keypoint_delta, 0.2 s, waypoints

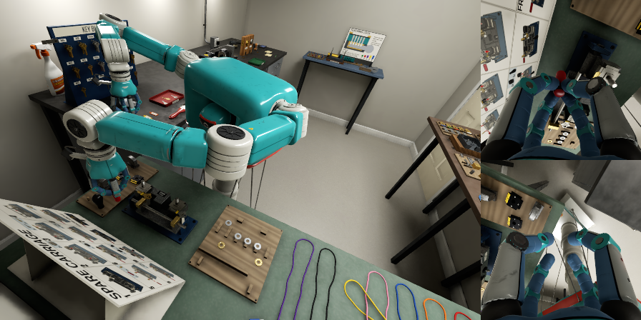R -362 442 738, 0 100 0, 71 0 70, 27, tips 0 -20 123, 20 0 123, 0 21 123, -20 0 123. L -276 481 396, 0 100 0, -64 0 77, 7, tips 0 10 121, 12 0 122, 0 -11 122, -9 0 122. Base. Camera 661, 9 64 76, 99 -14 0

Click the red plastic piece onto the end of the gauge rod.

R499500499501501499501501499t500500500i500500500m500500500r500500500 L500501498505499496495500507t501473478i460499458m501540458r538499461 B504495565
